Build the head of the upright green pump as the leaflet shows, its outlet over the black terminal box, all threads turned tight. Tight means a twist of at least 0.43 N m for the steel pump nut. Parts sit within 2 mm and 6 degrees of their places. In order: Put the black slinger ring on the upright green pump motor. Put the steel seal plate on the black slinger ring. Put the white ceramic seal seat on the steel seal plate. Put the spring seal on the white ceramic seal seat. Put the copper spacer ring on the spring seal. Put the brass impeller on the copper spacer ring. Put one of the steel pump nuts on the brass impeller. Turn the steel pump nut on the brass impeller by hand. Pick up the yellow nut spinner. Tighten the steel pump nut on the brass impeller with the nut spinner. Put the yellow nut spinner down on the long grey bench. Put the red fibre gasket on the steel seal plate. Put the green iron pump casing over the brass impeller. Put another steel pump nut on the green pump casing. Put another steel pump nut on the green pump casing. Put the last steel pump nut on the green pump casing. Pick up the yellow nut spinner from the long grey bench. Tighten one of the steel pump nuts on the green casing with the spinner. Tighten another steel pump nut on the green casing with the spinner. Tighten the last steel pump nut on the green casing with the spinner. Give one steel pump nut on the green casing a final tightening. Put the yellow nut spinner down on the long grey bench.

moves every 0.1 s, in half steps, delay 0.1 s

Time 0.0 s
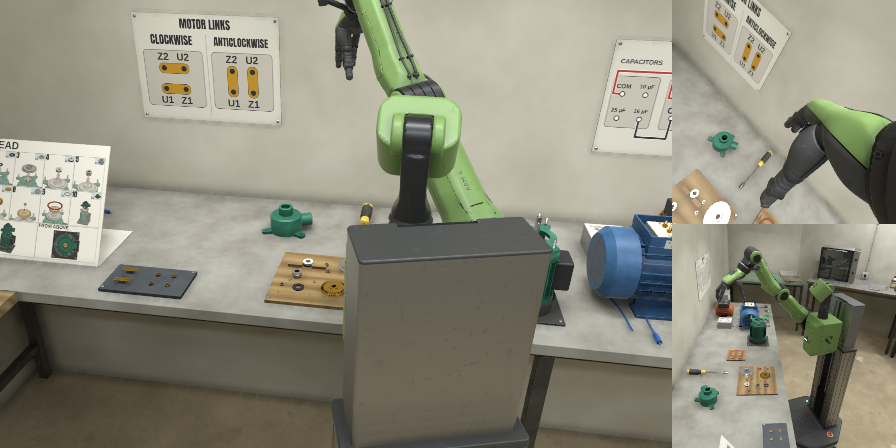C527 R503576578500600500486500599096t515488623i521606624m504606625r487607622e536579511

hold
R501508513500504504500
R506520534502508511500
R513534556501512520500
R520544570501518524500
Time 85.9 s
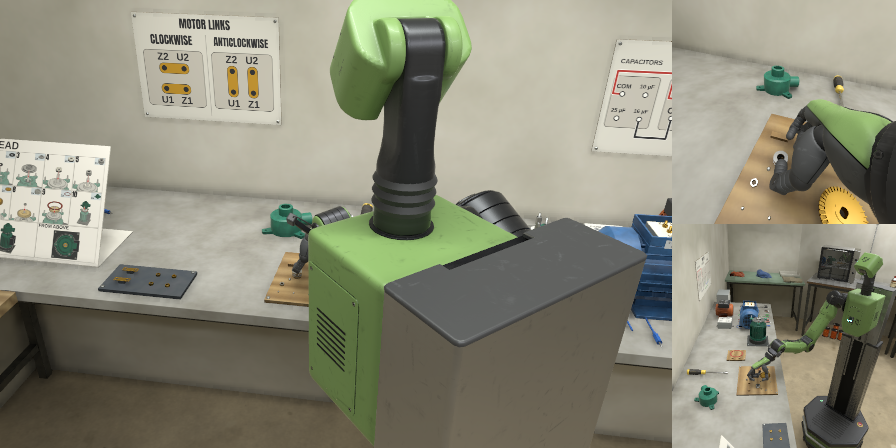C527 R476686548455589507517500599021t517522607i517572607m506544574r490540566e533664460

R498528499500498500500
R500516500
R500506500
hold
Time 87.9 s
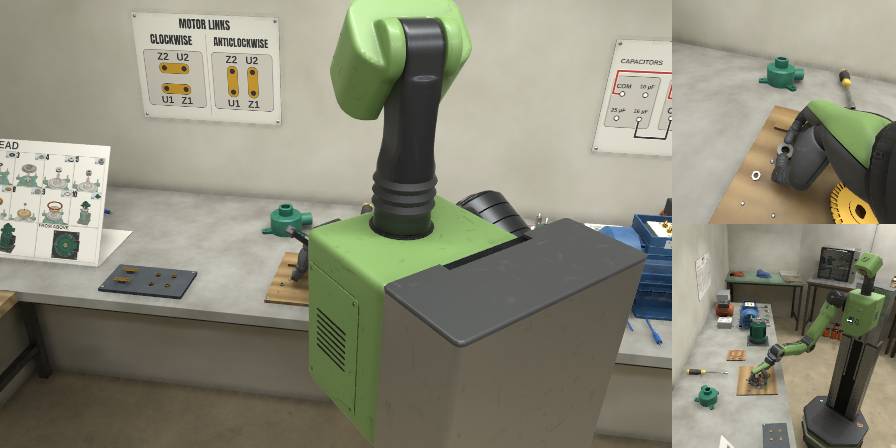C527 R475692548455589507515500599009t518529607i518563608m506544569r490540561e533665459

hold
Rm500500497r500501497
R500498500
R499490502m500500497r500501498
R499480502
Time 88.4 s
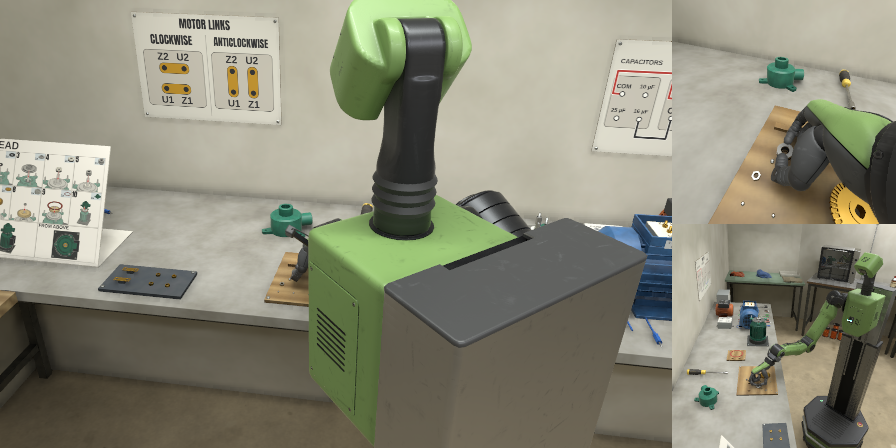C527 R475692548455589507515500599009t518530607i518562608m506544566r490541558e533665459

R499470502
R500462500501502503500m500501499r500502499
R497454501
R497448503505500504500
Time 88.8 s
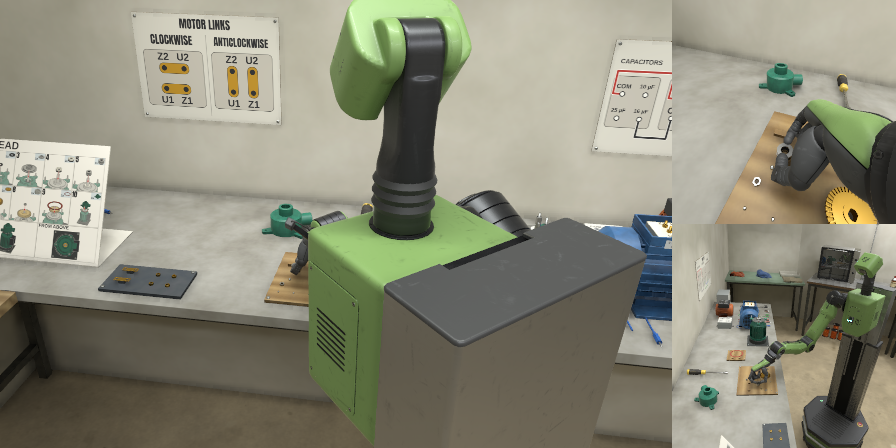C527 R475686548455589507516500599009t518530607i518562608m506544564r490542556e532664460

R495442509510500506500
R494436510516500508500
R493428512520500510500
R493424512521498512500
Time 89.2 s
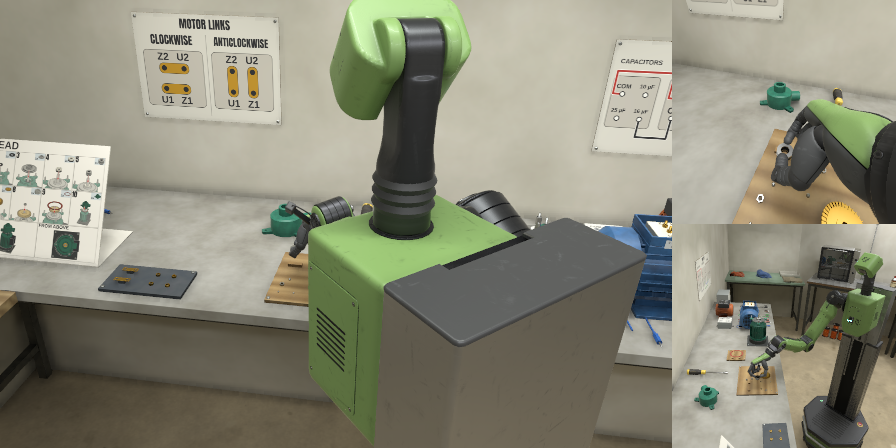C527 R474675550451586514517494598009t518530607i518562608m506545563r490543556e532663461

R494424510523498513500
R495442507518498509500
R497470503509500505500
hold
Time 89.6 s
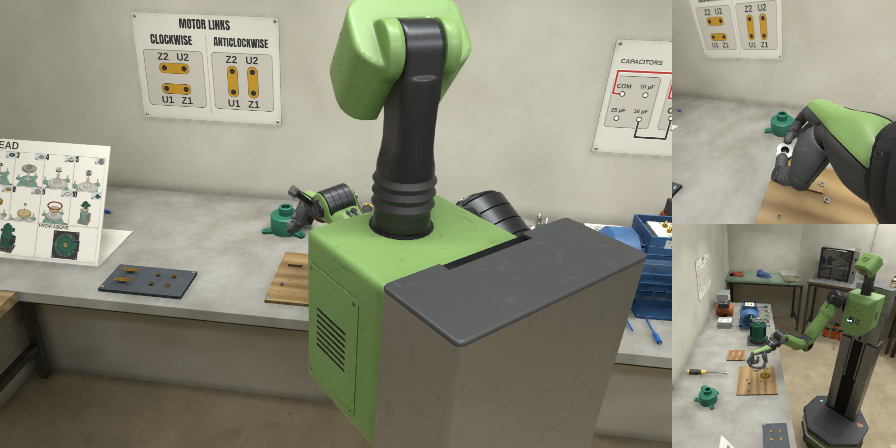C527 R473660552445579525517481597009t518530607i518562608m506545563r490543556e533662462

hold
hold
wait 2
R501502498
hold
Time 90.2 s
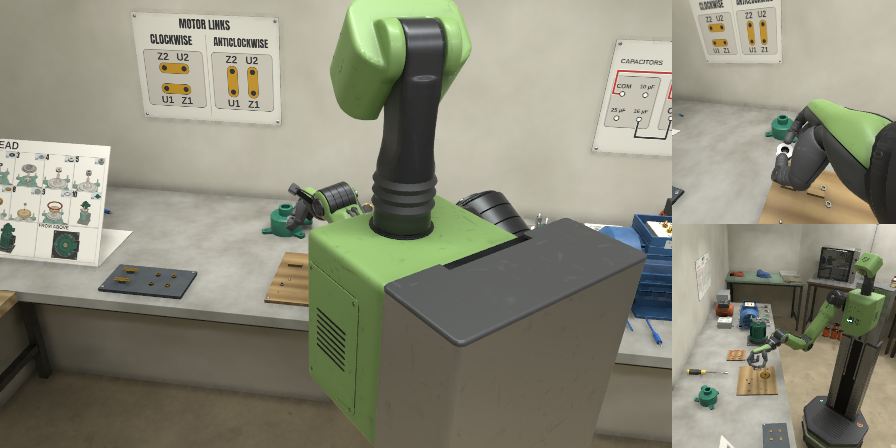C527 R473659553444579526517480596009t518530607i518562608m506545563r490543556e533662462

R500502500
hold
hold
R500498500
R500492500e500492500
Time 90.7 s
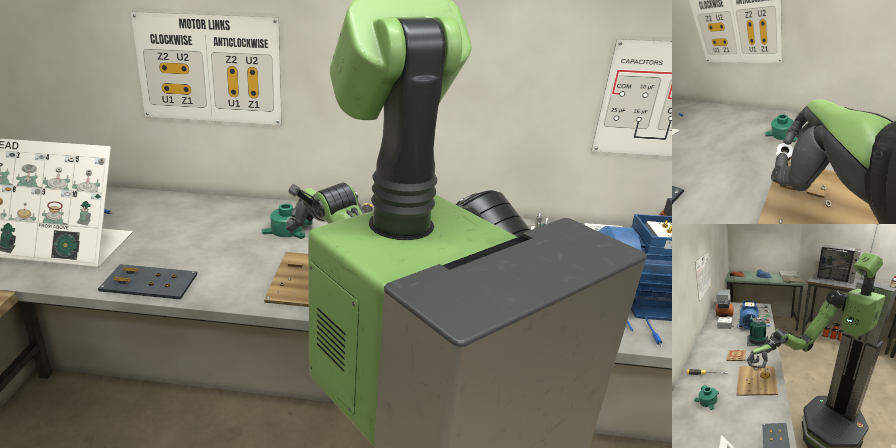C527 R473659553444579526517480597009t518530607i518562608m506545563r490543556e533662462

R500480500e500482500
R500468500e500468500
R500458500e500460500
R500448500e499454504
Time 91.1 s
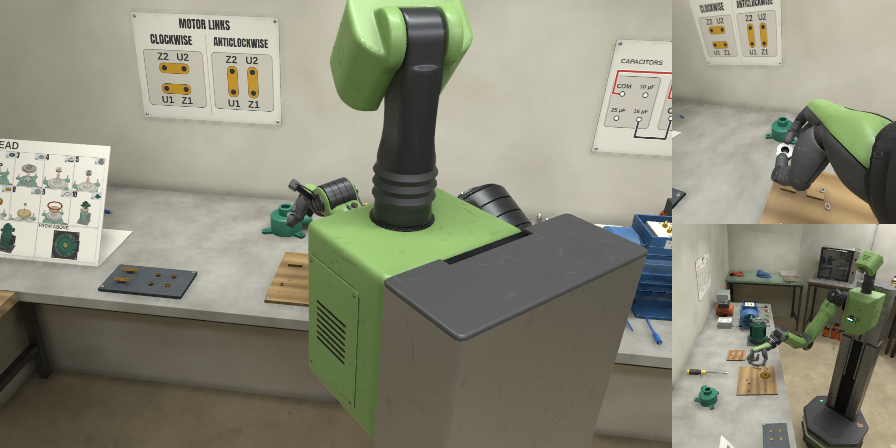C527 R473655553444579526517480596009t518530607i518562608m506545563r490543556e533659462

R501448498e499454504
R500452500e499456502
R500456500e500456500
R500456500e500456500
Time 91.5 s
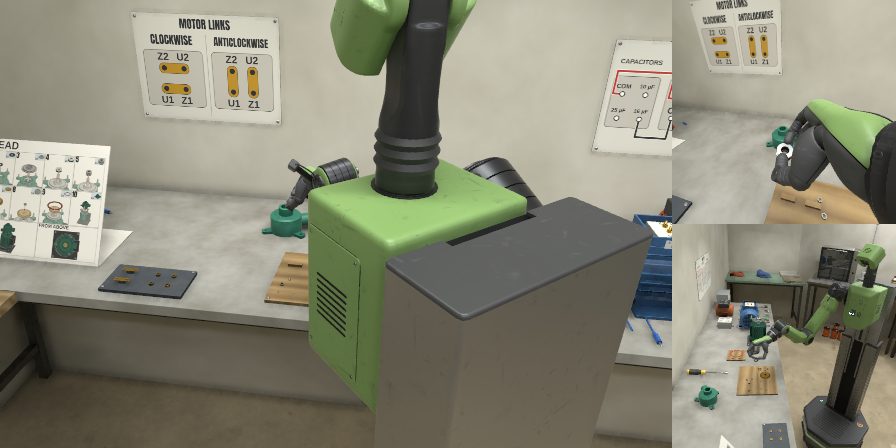C527 R473645553444579526517480596009t518530607i518562608m506545563r490543556e533649463

R500456500e500456500
R500458500e500458500
R500458500e500458500
R498458499e500458500
